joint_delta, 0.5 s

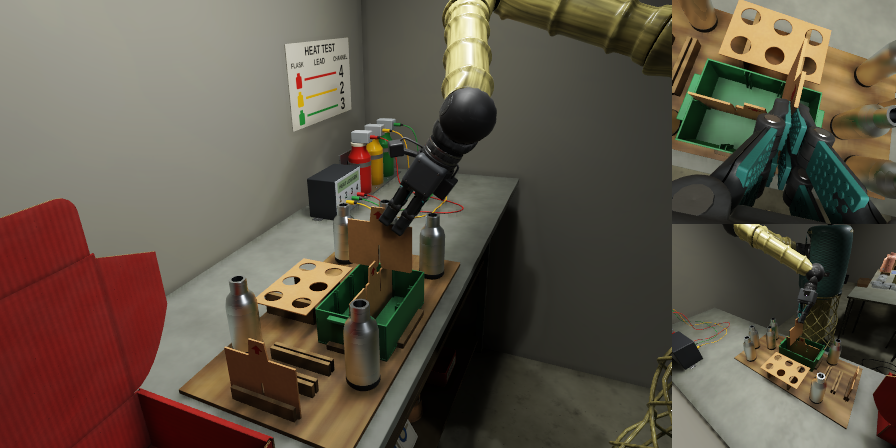R joints 116 37 56 125 65 75 117, 690 -138 220, 49 -22 -85, -42 -91 0, 3. Torso joints 701. Camera 736 672 555, 7 -92 -39, -100 -5 -6

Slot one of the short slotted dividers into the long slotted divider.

R476492490486494487505498
